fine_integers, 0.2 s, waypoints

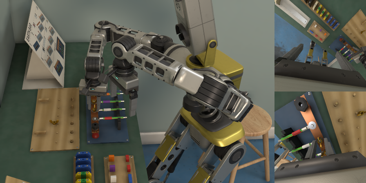R 350 -263 67, 0 0 -100, 80 -60 0, 26. L 401 45 311, 0 0 -100, 0 -100 0, 110. Base. Camera 986 987 1152, -46 -67 -58, -84 54 4
35025,-26338,6691,-28036,-14108,21,2634,40148,4540,31140,31405,28,-6,11000,0,0,0

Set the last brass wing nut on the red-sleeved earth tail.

34976,-26251,7391,-28033,-14111,23,2635,40147,4539,31142,31405,27,-6,11000,11,2,1
